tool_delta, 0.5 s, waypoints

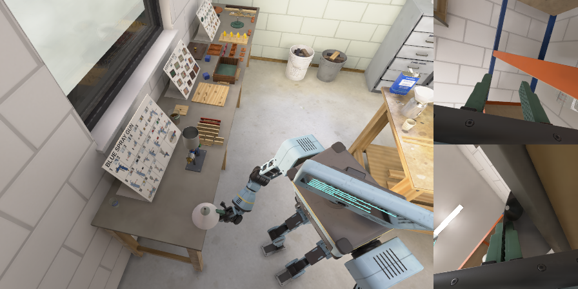R 7 1263 497, -55 -82 -16, -79 58 -21, 2. L 226 1125 -73, -98 21 -4, 4 0 -100, 44. Base. Camera 2079, 0 79 61, 100 -1 0

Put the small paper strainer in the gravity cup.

R500488518500500500502 B500500500
